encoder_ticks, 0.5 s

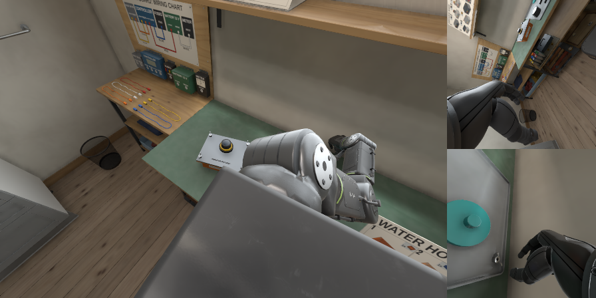R joints -43 20 87 61 61 -42 -64, -142 -736 899, -33 -27 -90, 68 -73 -3, 12, tips 13 22 105, 13 57 105, 5 37 63, -8 34 56, -18 33 50. L joints 32 78 -35 92 116 -60 -96, 495 401 1092, 42 3 -91, -9 100 0, 56, tips 13 -5 105, 20 -74 106, 5 -74 106, -8 -34 55, -18 -33 50. Torso joints 872. Base. Head -60 53. Camera 87 -64 1533, 30 -52 -80, -87 -50 0
1555,2277,3037,2748,2744,1565,1319,12,13,22,105,13,57,105,5,37,63,-8,34,56,-18,33,50,2408,2937,1646,3090,3368,1369,954,56,13,-5,105,20,-74,106,5,-74,106,-8,-34,55,-18,-33,50,872,0,0,2048,1366,2654

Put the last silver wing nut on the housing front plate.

1586,2287,3032,2694,2780,1604,1259,12,13,22,105,13,57,105,5,37,63,-8,33,55,-18,33,50,2408,2937,1646,3090,3368,1370,954,56,13,-5,105,20,-74,106,5,-74,106,-8,-34,55,-18,-33,50,872,0,0,2048,1366,2654
